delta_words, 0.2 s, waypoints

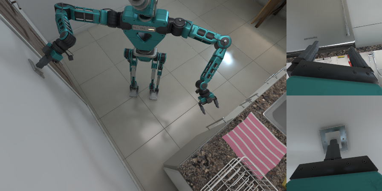R -546 665 466, -76 34 -56, 59 0 -81, 0. L 493 1028 344, 46 64 -62, 89 -27 37, 94. Camera 1919, 0 92 40, 100 -1 0

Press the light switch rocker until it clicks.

R left 1 tipaway 0 open 1 L down 1 near 1 tipaway 0
